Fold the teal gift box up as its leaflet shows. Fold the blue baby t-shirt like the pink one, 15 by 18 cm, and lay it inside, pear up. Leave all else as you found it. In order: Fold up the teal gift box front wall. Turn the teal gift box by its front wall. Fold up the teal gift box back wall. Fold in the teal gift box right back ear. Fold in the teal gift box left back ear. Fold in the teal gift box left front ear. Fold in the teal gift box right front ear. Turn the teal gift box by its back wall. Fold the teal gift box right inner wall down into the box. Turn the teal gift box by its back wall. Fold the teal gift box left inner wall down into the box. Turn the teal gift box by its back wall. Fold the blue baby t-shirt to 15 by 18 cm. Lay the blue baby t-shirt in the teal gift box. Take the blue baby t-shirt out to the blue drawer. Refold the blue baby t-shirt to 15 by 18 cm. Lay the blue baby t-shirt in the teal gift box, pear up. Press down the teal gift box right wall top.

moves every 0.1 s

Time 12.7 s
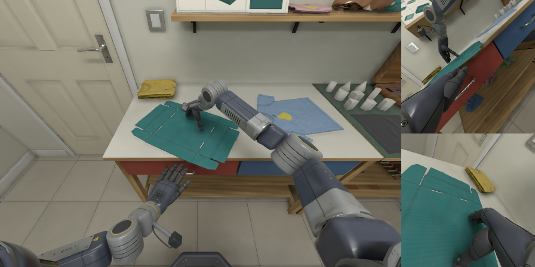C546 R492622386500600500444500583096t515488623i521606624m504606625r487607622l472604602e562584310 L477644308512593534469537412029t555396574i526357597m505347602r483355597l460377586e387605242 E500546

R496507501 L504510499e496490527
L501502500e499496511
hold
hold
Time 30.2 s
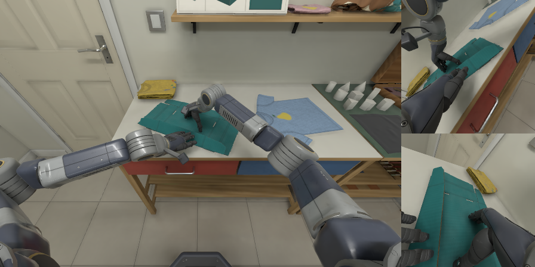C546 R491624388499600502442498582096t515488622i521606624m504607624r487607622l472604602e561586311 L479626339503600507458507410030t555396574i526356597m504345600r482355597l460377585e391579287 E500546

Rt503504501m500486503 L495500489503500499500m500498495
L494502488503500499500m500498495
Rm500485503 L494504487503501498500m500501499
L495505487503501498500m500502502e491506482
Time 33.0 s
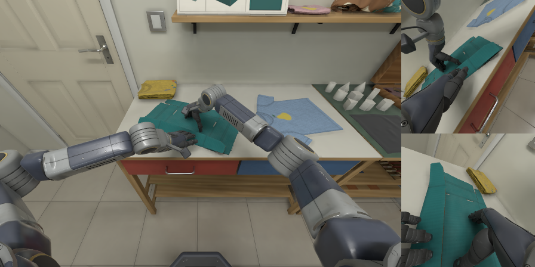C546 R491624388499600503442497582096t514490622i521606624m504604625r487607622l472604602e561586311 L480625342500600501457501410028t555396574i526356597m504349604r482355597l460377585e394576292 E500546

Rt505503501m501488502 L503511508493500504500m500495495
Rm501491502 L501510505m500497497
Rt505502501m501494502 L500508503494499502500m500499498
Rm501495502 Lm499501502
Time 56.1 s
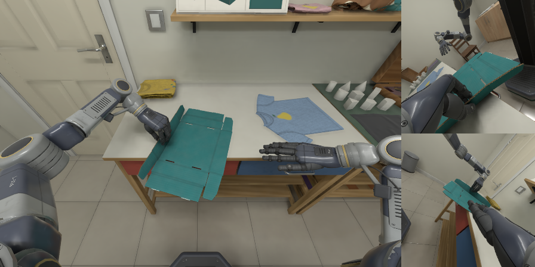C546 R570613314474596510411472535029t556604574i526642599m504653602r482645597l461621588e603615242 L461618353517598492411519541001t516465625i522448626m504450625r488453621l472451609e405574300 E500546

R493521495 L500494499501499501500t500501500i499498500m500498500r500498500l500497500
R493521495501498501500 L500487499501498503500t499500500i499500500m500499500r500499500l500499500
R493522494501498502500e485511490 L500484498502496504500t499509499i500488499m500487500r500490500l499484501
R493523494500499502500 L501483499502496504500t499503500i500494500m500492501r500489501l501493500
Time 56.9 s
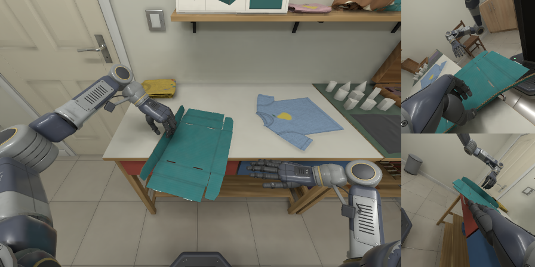C546 R562633311469594510411467530029t556604574i526643598m504653602r482645597l461621588e588626235 L464608355507600498405507532032t515478624i521431626m504431625r488432621l473432610e403567300 E500546

R485519502501498502500 L520497511501494504500t500510500i500490500m500490500r500489500l500489500
R484519503501498502500 L521500512502494504500t500504500i500497500m500497500r500496500l499494500
R484518503501498502500 L521503510501494504500t500511500i500489500m500489500r500489500l500490500
R483517504 L520506507501494504500t500503500i500497500m500497500r500497500l500496500
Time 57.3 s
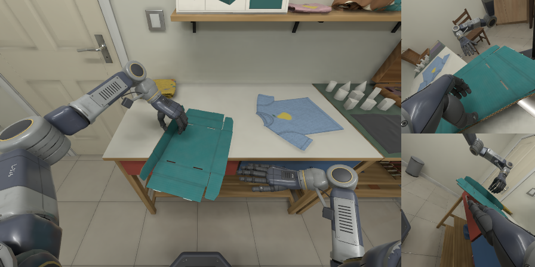C546 R555641313465593510411464527029t556604574i526643598m504653602r482645597l461621588e581629235 L474609360500600499403501523049t515487625i521423626m504422626r488422622l472421610e409565304 E500546

R483514504500499501500 L517511503502493504500t500508500i500491500m500491500r500491500l500491500e506499503
R482511504500499501500e493502501 L514516500501492503500t500502500i500497500m500497500r500497500l500496500e503501501
R481507504e495502501 L510519499501494502500t500502500i500495500m500495500r500495500l500495499
R481504504 L507521498501496502500
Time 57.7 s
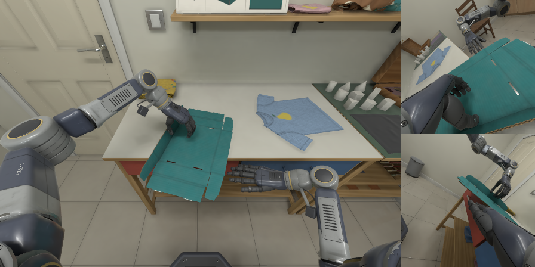C546 R547646315464593510411463526029t556604574i526643598m504653602r482645597l461621588e577631235 L479616361496600501401496513058t515490624i521417626m504417626r488417622l472415609e411566305 E500546

R481501505i500502498 L504520498
R482500504 L502519498r500499500l500499500
R489499502i500502497 L500511498
R496499500l500500499
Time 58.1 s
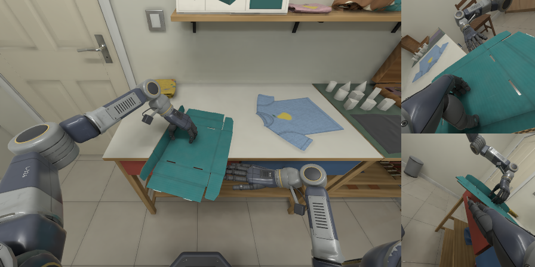C546 R541646317464593510411463526030t556604574i527645596m504653602r482645597l461621587e575631236 L480623360495600501401495512059t515490624i521416626m504416625r488416622l472413609e411570305 E500546

Ri500499500 L500499499
Ri500499501l500500499
Rl499503496
hold
L499501499
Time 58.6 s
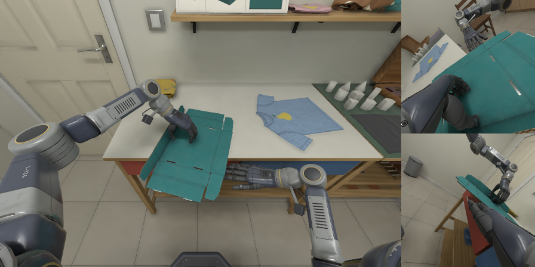C546 R540646317464593510411463527030t556604574i526644596m504653602r482645597l461620589e574631236 L480623360495600501401495512059t515490624i521416626m504416625r488416622l472413609e411570305 E500546

L499504499
L500507499
L499510499
R500500500 L499513499
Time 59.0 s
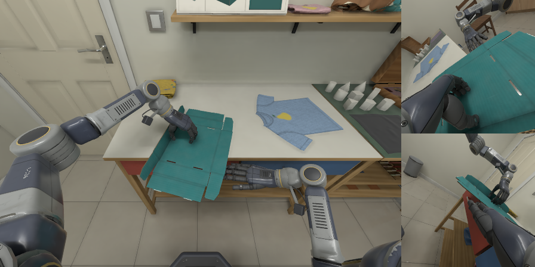C546 R541646317464593510411463526030t556604574i526644596m504653602r482645597l460621588e574631237 L480623361497600501401497512058t515490624i521417625m504417625r488416622l472413609e411571306 E500546

L499516499i499498500m500498500
L498517500
hold
Li499496501m500496501
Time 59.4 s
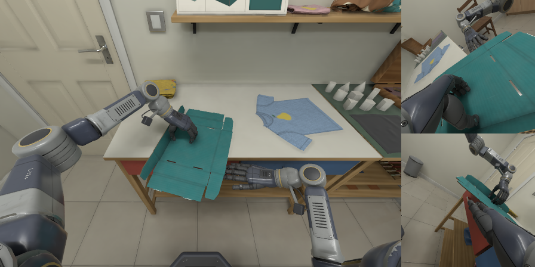C546 R541646318464593510411463526030t556604574i526644596m504653602r482645597l460621588e575631238 L480624361499600501401499512057t515490624i521418625m504418624r488416622l472413609e412572306 E500546

Li499496501
Lm500495501
R501498501 Lt500501500i499495501m501495502
R502495501500499500500
R503493501 Lm501494502
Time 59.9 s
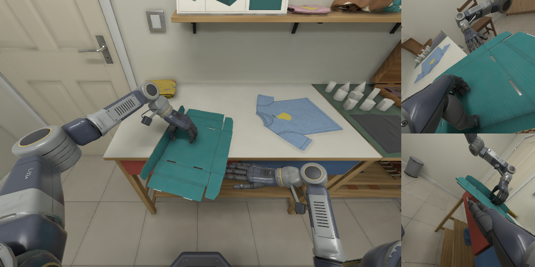C546 R541645318464593510411463526030t556604574i526644596m504653603r482645597l460621588e576631238 L480624361499600501401499512058t515491624i522417625m504417625r488416622l472413609e412572306 E500546

R503492501500499500500 L499516499i499494501
R502490501 Li498494501m500494502
R501489501
R501489501500500499500m500503496 Lm500493502
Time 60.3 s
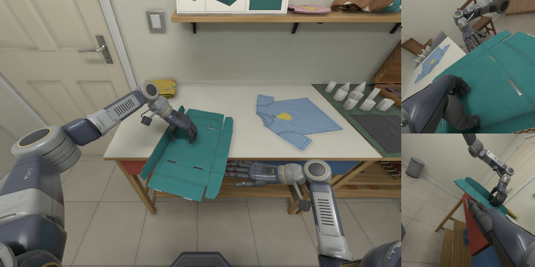C546 R542641318465593510410464525028t556604574i527643597m504650605r482644598l460621588e579630239 L480624361500600501401499512059t515491624i521417625m504417625r488416622l472413609e412572306 E500546

R500489501500500498500r500500501 Li498493501
R499488502500500498500m500505494
R499487503499500499500m500507493r500501499
R498487503499500499500m500507492
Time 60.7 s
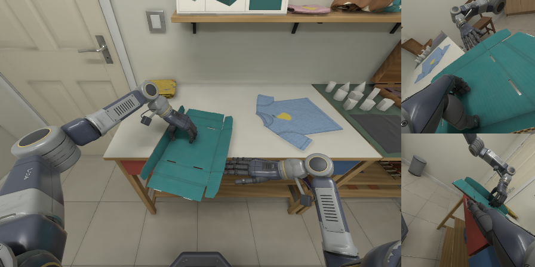C546 R542636318470595508408469525028t556604574i527643598m505650606r483644599l460621588e584628242 L480624361500600501401500512059t515491624i521417626m504416625r488416622l472413609e411572306 E500546

R497488504500500498500r500500499 Li498492500m500493501
R496489505500500499500m499509488r500502498
R494490506500501500500i500502498m498508490r499503497
R493491506500501500500i500502498m497508489r499503497
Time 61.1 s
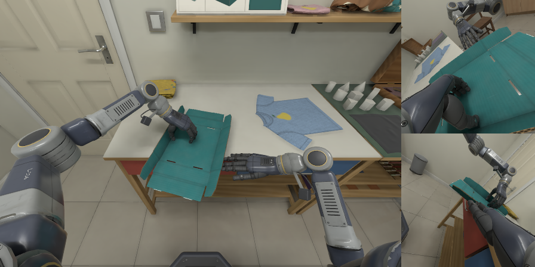C546 R540632320473596508407472525028t556604574i527644597m507650607r483645598l460621588e588626246 L480624361499600501401499512059t515491624i521417626m504416625r488416622l472413609e411572306 E500546

R492492506500501499500m496509488r499502497 Li499491500m501493501
R491493507499501499500i499500500m495509487r499501498
R491494507499501499500i500499501m494510486
R491496507499501499500m494510485r500499501e508494510
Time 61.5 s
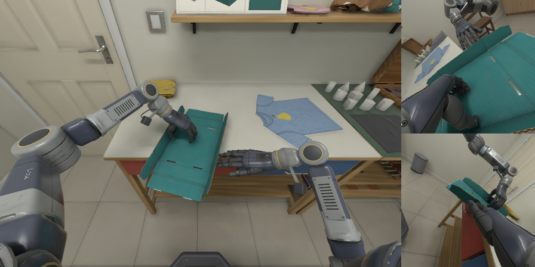C546 R537629322476597507406475525028t556604574i527644597m508649607r482646596l460621588e590624251 L480624361499600501401499512060t515491624i521417626m504414625r488416622l472413609e411572306 E500546

R492496507499501498500m493510484 Li499490500
R494497506499501498500m492510484 Lm500495502
hold
Rm495507488 Lm500496502
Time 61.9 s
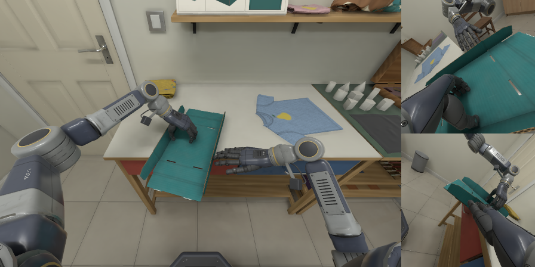C546 R536628323478597506406477525030t556604574i527643597m503654599r482645597l460621587e593622254 L480623361500600501401500513060t515491624i521417626m505414625r488416622l472413609e411572306 E500546

Rl501500500 Li499489499m499496501
Rm497506492l500500499
R498500502499501499500m498506494l500500499 Lm499497501
R495499504499501497500m499505495l500500499 Li499489500
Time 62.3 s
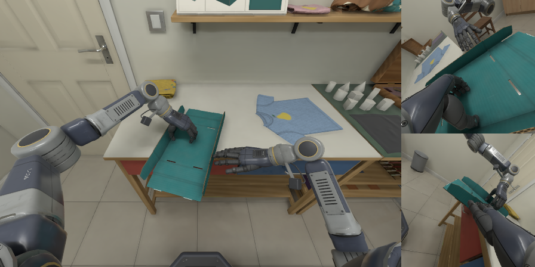C546 R535628323479598506406478526031t556604574i527643597m502656596r482645597l461619590e593621254 L480624361499600501401499513060t515491624i521417625m504414625r488416622l472413609e411572306 E500546

R493498505499500495500l499503496
R493498505498500495500m500504496 Li499488500m499498502
R493498505498500494500m500503497
R493498505498500494500m500503498
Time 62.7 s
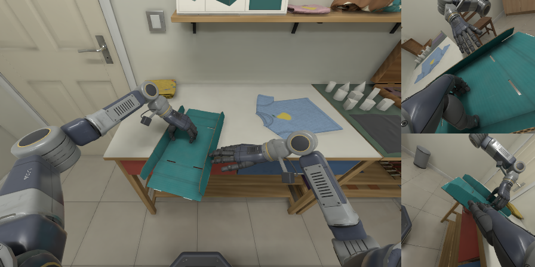C546 R533626325486599504404486526032t556604574i527643597m503657595r482645597l461620589e595618260 L480624361500600501401499513060t515491624i521417625m504414625r488416622l472413609e411572306 E500546

R492499505498501494500m500502498
R493500505498501494500m501502498 Li500487500m499499502
R494501504498500493500
R494502504498500493500m500501499
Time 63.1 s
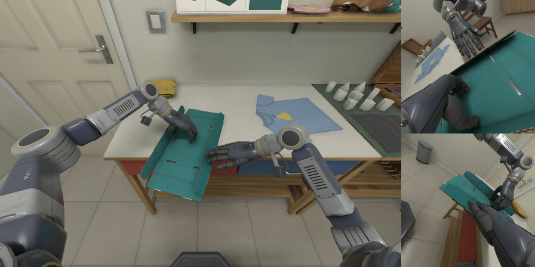C546 R530626326495600502404494527032t556604574i527643597m504658595r482645597l461620589e597615267 L480623361500600501401499513060t515491624i521417625m504414625r488416622l472413609e411572306 E500546

R495502504498500494500m500501500
R495503503498500494500m499500501 Li500486499
R496504503m499498503 Lm499500502
R497505502498500496500m498498503
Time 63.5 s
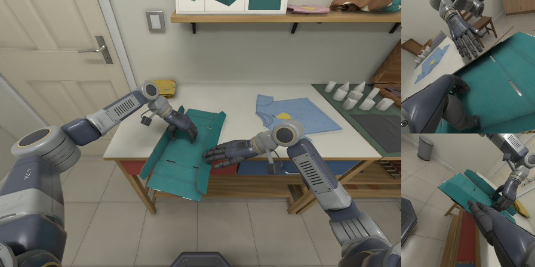C546 R529625327498600501404498527032t556604574i527643597m505657597r482645597l461620589e597612271 L480624361499600501401499513062t515491624i520411625m504417625r488416622l472413609e411572306 E500546

Rm498497503
Rm498497504 Li501494500
Lt501494500i500503501m500499502
R501503500m497495506 Lt501486499i500511501m500501501
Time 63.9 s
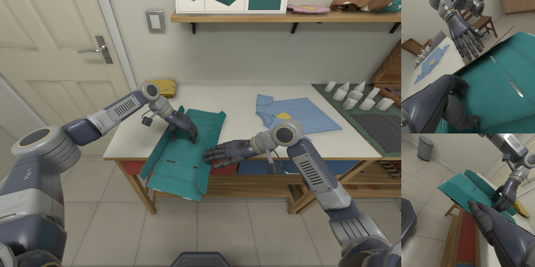C546 R529625327498600501404498527031t556604574i527643597m505657598r482645597l461620589e596612271 L481624361499600501401499513064t515490624i521405625m504418624r488416622l472413609e411572306 E500546

R506498498498500497500m497494507 Lt501479497i500516500m500503500
R511495496m498494507 Lt501480497
R514494494499500497500m499494507 Lt501488499
R516494492m500493508 Lt500502501m500499501
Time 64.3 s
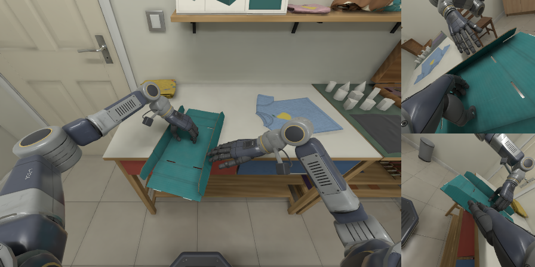C546 R533621324498600501404498527031t556604574i527643597m502656599r482645597l461620588e598612269 L482624361500600501401500513043t516472622i521407624m504421624r488416622l472413609e411573306 E500546

R516494490 Lt499519502i500511501m500495502
R514495488 Lt499522502i500512501m499493502
R509498492498500497500m503494507 Lt499524501i500514501m499492502
R503501497m504495506 Lt499522501i500516501m499491502
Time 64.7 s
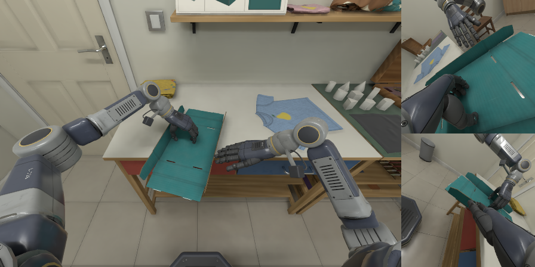C546 R538619321499600500404499527029t556604574i527643597m501652603r482645597l460621588e600612266 L481624361499600501401499512062t515490624i521407625m504420624r488416622l472413609e411572306 E500546

Lt499517500i500517501m499491502
Rm505496504 Lt500503500i500520500m499490502
R499500500500500500500m505494505 L499500500500500500500t500493500i500522500
Rm506495505 Lt500491500i500523500m499489503
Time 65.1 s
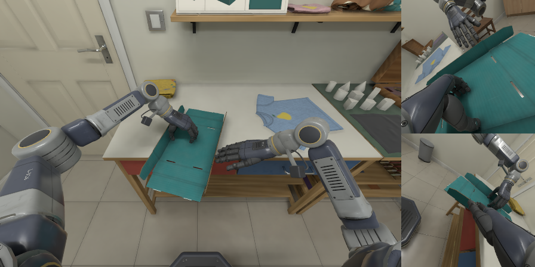C546 R538618320497600501404497528028t556604574i527643597m504649606r482645597l460621588e600611265 L481623361502600500401502512062t515496624i521424625m504412626r488416622l472413609e411573305 E500546

Rm505498501 Li500508500
Lt500495500i500493500
Rm503500500l500502497 Li500489501m500498501
Rm501501499 Lt500499500i500490500m500499500
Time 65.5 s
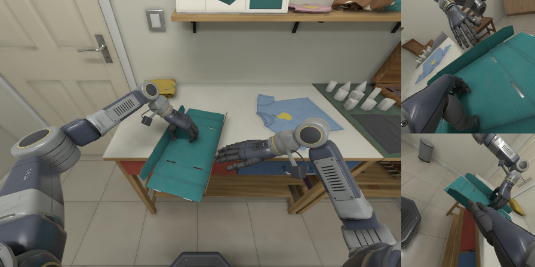C546 R538618320498600501404498528028t556604574i527643597m506650605r482645597l461621588e601612265 L481623360501600501401500512060t515490624i521419626m503412626r488416622l472413609e411573304 E500546

R501501499m501501499 L500503499i500495500m501500500
R506500494499499497500m500501499 L500504499
R511497488499499495500m500502499 L500504499m500501500
R511496486499499495500m499501499 L499505498
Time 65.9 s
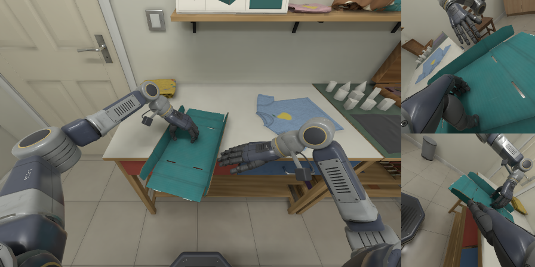C546 R541617317502600500404502527029t556604574i527643597m506653603r482645597l461621588e602611264 L482623361501600501401501512061t515490624i521416625m504413625r488416622l472413609e411573305 E500546

R508495485498500495500m498501499 L499506498m500502501
R502495484498500494500m498501499 L499506499
R496495484498499494500e510486506 Lm500503501
R489495484498499493500e513479512 Lt501500501
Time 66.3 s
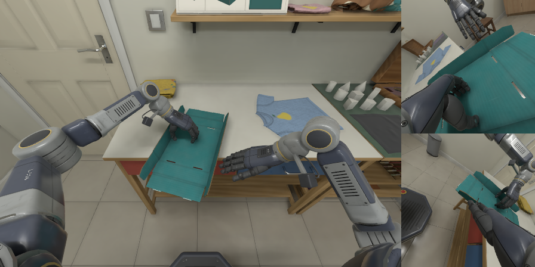C546 R542615310511599497404512526030t556604574i527643597m504654602r482645597l461621588e605608264 L482624361501600501401501512061t515491624i521416625m504414625r488416622l472413609e411573305 E500546

R485495484498500493500e509480517
R483495484498500494500e506479520 Lm501503501
R483494485498500494500e506476521 Lt501499500
R483495485498500494500e501479522 Lt501498500
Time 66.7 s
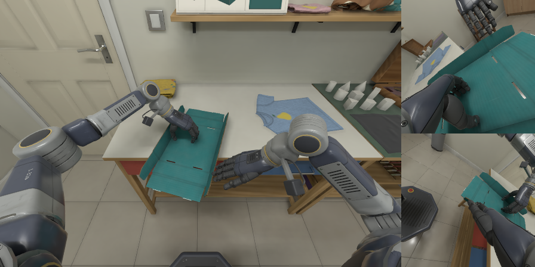C546 R536613304520598494406521526030t556604574i527643597m504654602r482645597l461621588e608597273 L482623361501600501401500512061t515492625i521416625m504414625r488416622l472413609e411573305 E500546

R485496487499500495500 Lm500503500
R491498492m500497503
R497499497m500499500 Lm500504500
Rm500501498
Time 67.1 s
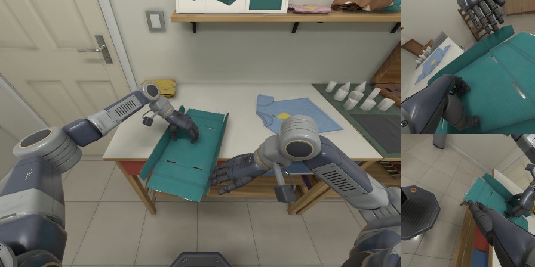C546 R532612300525597494407525525029t556604574i527643597m504652604r482645597l461621588e607594278 L482624361500600501401500512061t515492625i521416625m504414625r488416622l472413609e411573305 E500546

Rm500502498
Rm500501499 Lm501505500
Lt501497499
R499500500
Lt501497500
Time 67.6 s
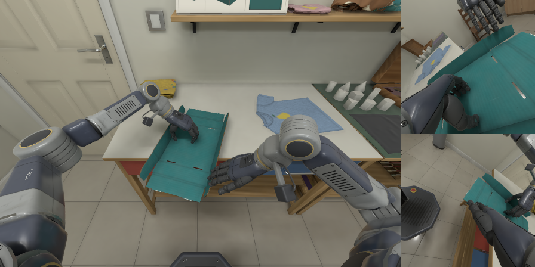C546 R532612300524597494407525525030t556604574i527643597m504653602r482645597l461621588e607594278 L482624361501600501401501512059t515490624i521416625m504416625r488416622l472413609e411573305 E500546

hold
Lm500504501
hold
Lt500499500
Rt503498501i499499502l500500499 Lm499502500
Rt519481511i498491510m500494506r501498503
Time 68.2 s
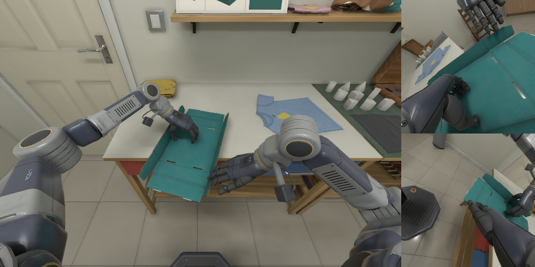C546 R532612301524597494407525525030t556603575i527643597m504653602r482645597l461621588e607594278 L482624361501600501401501512058t515490624i521416625m504417625r488416622l472413609e411573305 E500546

Rt521453530i496482517m500483515r502489511l501499501
Rt499425543i496473520m500468519r504480517l505495505 Lm500501501
Rt456411539i496475516m500464516r504476517l508489510 Lt500500501
Rt442430520i498480510m500473508r503480511l509488509
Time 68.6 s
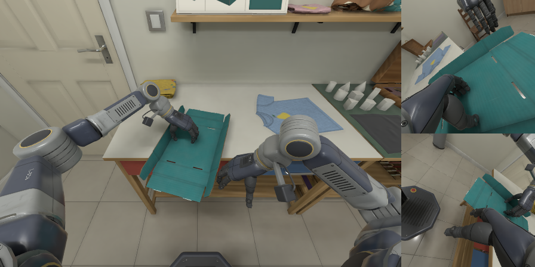C546 R532612301524597494407525525084t549516625i522614621m504617623r486622616l468610599e607594278 L482624361501600501401500512058t515490624i521416625m504417625r488416622l472413609e411573305 E500546

Rt460462505m500484504r502484507l505493505
Rt482482497r501488504l502497502 Lm500500501
Rt493492498
Rt494496498
